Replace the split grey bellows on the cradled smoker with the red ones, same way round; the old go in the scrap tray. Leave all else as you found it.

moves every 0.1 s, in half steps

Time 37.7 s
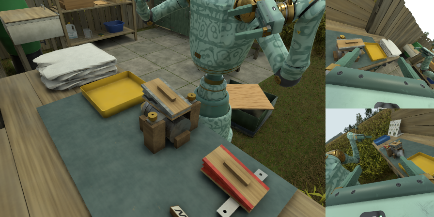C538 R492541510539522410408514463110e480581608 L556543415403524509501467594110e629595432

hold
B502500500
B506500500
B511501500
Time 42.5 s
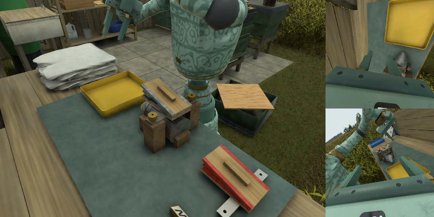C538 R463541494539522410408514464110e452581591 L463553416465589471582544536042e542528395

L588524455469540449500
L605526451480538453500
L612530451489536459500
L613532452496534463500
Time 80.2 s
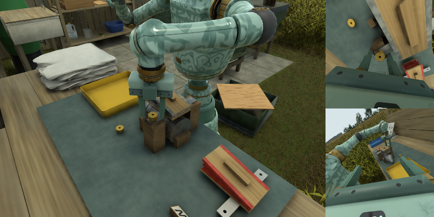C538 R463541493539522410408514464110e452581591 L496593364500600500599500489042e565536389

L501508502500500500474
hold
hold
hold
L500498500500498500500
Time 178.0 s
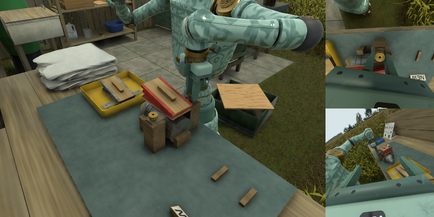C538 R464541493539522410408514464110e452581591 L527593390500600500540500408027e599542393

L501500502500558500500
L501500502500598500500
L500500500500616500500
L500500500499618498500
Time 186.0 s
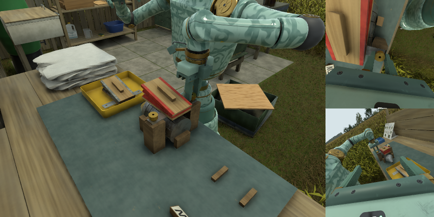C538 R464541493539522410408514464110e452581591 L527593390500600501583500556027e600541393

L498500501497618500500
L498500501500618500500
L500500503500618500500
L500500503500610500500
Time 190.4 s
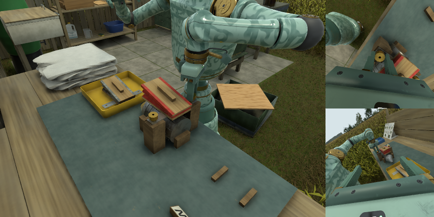C538 R463541494539522410408514464110e452581591 L527593390500600501447501415026e600542393

L502498499497610500500
L500498500498608501500
L500498500498608501500
L500498500498610501500
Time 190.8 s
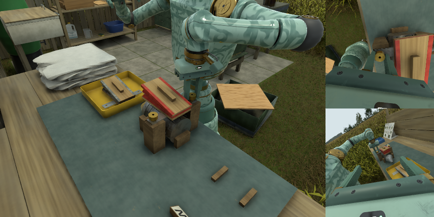C538 R463541493539522410408514464110e452581591 L527593390500600501402501480026e599542393

L499498498498610501500
L499498498498608501500
L500498500498608501500
L500498500498610501500
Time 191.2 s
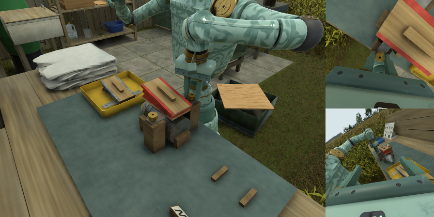C538 R464541493539522410408514464110e452581591 L527593390500600501418500557026e599542393

L498498501498610501500
L498498501498608501500
L498500501498608501500
L500500500498610501500
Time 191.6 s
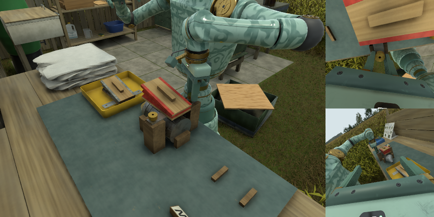C538 R464541493539522410408514464110e452581591 L527593390500600501485499599026e600542393

L500500500498610501500
L498498501498608501500
L498498501497608500500
L498498501497610500500
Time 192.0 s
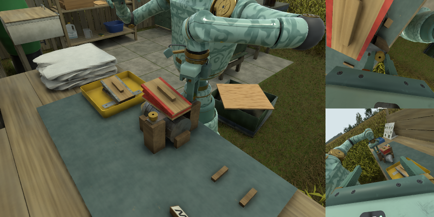C538 R464541493539522410408514464110e452581591 L527593390500600501561499579026e600541393

L498498501498610501500
L498500501498610501500
L498498501498608501500
L498498501498608501500
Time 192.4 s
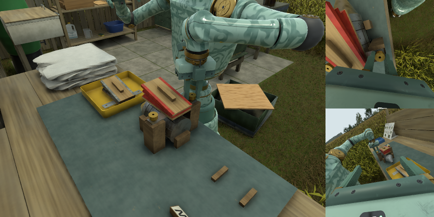C538 R464541493539522410408514464110e452581591 L527594390500600500600500510026e599542393

L498498501500608500500
L500498500500602500500
L500498500500564500500
L501498502498524501500
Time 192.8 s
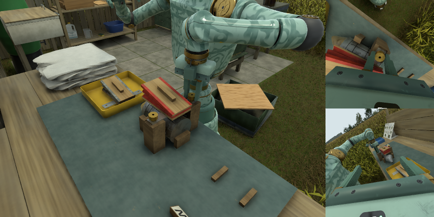C538 R463541493539522410408514464110e452581591 L527594390500600501584500446026e599542393

hold
hold
L500498500500456500511
L500498500500412500500
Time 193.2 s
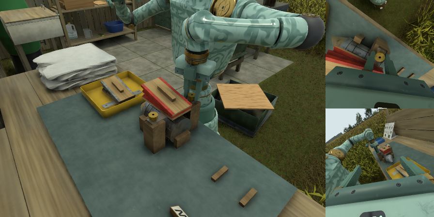C538 R463541493539522410408514464110e452581591 L527594390500600500589500454035e600541393

L501498502500394500500
L501500502503394500500
L500500500501394502500
L500500500500394500500
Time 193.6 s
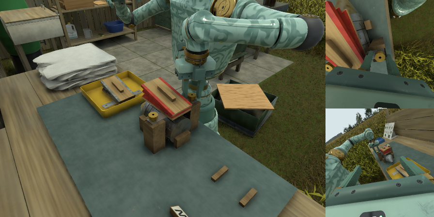C538 R463541493539522410408514464110e452581591 L527594389500600500595500531037e600541393

L501498502500394500500
L501498502501394502500
L501500502501396502500
L500500500500394500500
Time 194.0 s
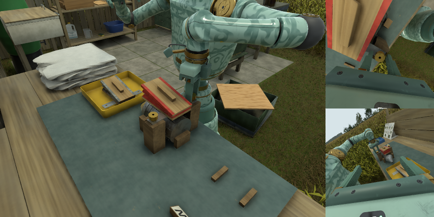C538 R464541493539522410408514464110e452581591 L527594390500600500546500589037e600541393

L500498500500394500500
L500498500501394502500
L501500502501394502500
L500500500500394500500
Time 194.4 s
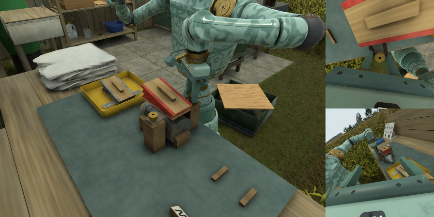C538 R464541493539522410408514464110e452581591 L527594390500600500469499595037e600541393

L500498500500394500500
L500498500501396502500
L501500502501394502500
L503500500502394499500
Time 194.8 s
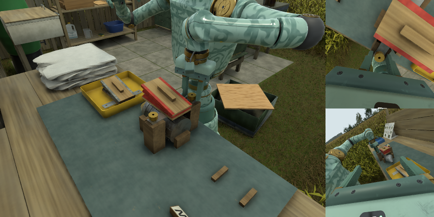C538 R463541493539522410408514464110e452581591 L527594390499600500411499545037e600541393

L500500500502394499500
L500500500500396500500
L501498502500396500500
L501498502501394502500
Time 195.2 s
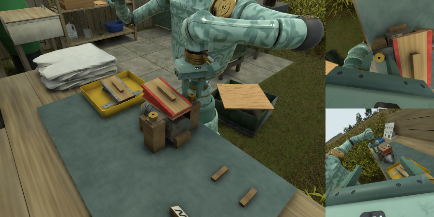C538 R463541493539522410408514464110e452581591 L527594390500600500405500469037e599542393

L500500500501394502500
L503500500502404499479
hold
L500500500500502500500
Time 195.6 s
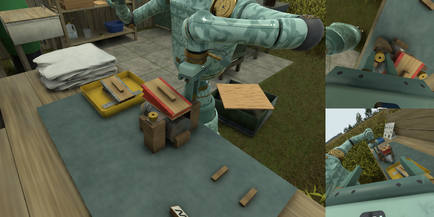C538 R464541493539522410408514464110e452581591 L527594390500600501441501419027e599542393

L500500500498548501500
L500500500498580501500
L500498500500596500500
L500498500500598500500
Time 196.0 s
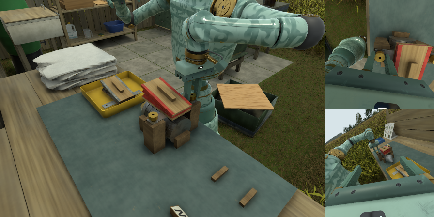C538 R463541493539522410408514464110e452581591 L527594390500600501409500458027e600541393

L500498500498596501500
L500498500498596501500
L500498500498596501500
L500498500498596501500
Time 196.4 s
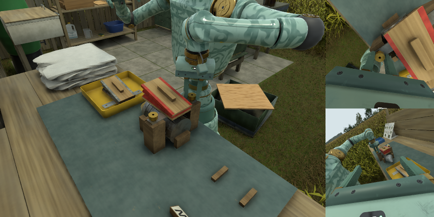C538 R463541493539522410408514464110e452581591 L527594390500600501404500528027e600541393

L500498500498596501500
L500498500498596501500
L500498500498596501500
L500498500498594501500
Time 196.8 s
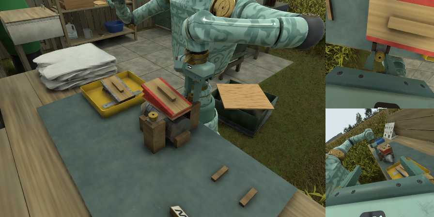C538 R463541493539522410408514464110e452581591 L527594390500600501446499584027e600541393

L500498500498582501500
L498498501498570501500
L500498500497562500500
L500498500497560500500
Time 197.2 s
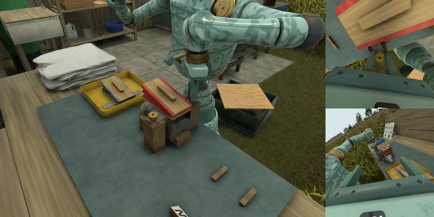C538 R464541493539522410408514464110e452581591 L527594390500600501498499600027e600541393

L500498500498560501500
L500498500498560501500
L500498500498560501500
L500498500497560500500
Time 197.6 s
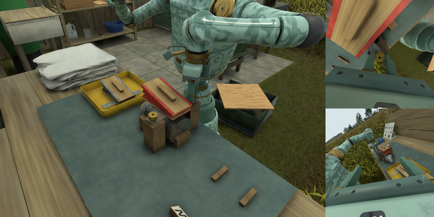C538 R464541493539522410408514464110e452581591 L527594390500600501541499591027e600540393

L498498501497560500500
L498498501500560500500
L498498501500560500500
L498498501498560501500
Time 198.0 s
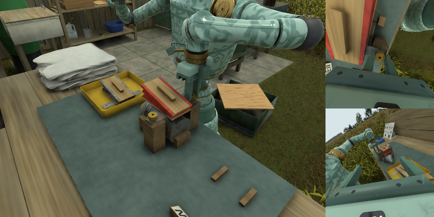C538 R464541493539522410408514464110e452581591 L527594389500600501576499565027e599542393

L500498503500562500500
L501498502500488500500
hold
hold
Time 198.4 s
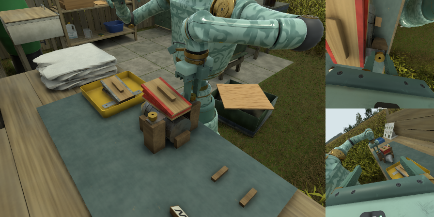C538 R463541493539522410408514464110e452581591 L527594390500600500580500559026e599542393

hold
hold
L502498499500498500515
hold
hold
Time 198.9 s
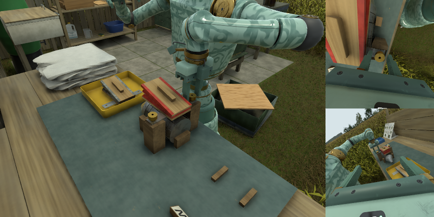C538 R463541493539522410408514464110e452581591 L527594389500600501580500560041e599542393

hold
L500496500
L501478502
L501456502497500502500
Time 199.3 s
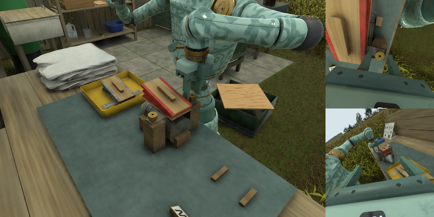C538 R463541493539522410408514464110e452581591 L527590389500600500580500560041e599542393

L502434503484500509500e516456509
L503418505471500515500e531422520
L506412508463500521500
L505418511462500522500
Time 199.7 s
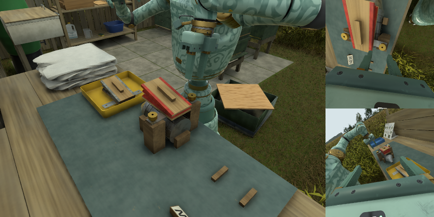C538 R464541494539522410408514464110e452581591 L527573390488597478578523558041e605529397

L506438508473500517500
L503460505484500509500
L502482503493500505500
L501494502
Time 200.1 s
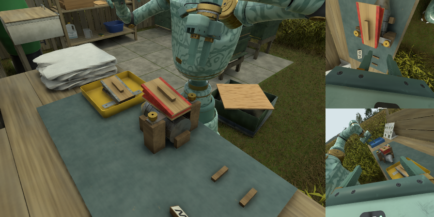C538 R463541493539522410408514464110e452581591 L528566391482593467576534555041e610523401

hold
hold
hold
hold
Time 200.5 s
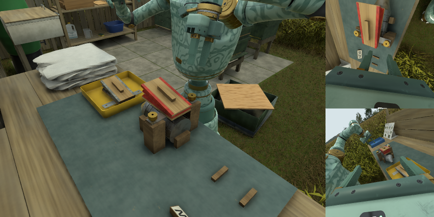C538 R463541493539522410408514464110e452581591 L528566391482593468576534555041e610523401

hold
L500500500
hold
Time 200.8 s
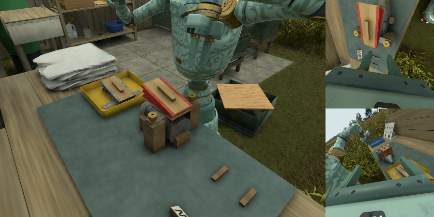C538 R464541493539522410408514464110e452581591 L528566391482593468577534555041e610523401

hold
L501500502
done
